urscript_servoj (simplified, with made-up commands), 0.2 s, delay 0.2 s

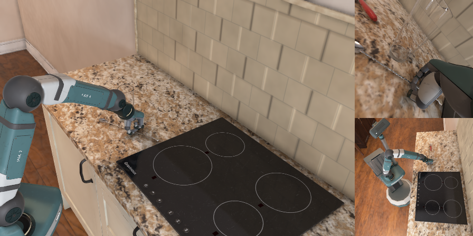R joints -61 17 106 22 -1, 320 493 -9, -1 -4 -100, 47 88 -4, 0, tips 18 39 105, 19 52 107, 7 44 66. Torso joints 491. Camera 642 -645 879, -11 82 -57, 99 15 3
servoj([-1.0587, 0.3037, 1.8570, 0.3782, -0.0223])
rq_move(255)
set_thumb([0.018, 0.039, 0.105])
set_index([0.019, 0.052, 0.107])
set_middle([0.007, 0.044, 0.066])
set_torso([0.491])

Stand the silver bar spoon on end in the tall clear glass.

servoj([-1.0514, 0.2489, 1.8873, 0.2813, -0.1907])
set_index([0.019, 0.049, 0.105])
set_middle([0.007, 0.043, 0.069])
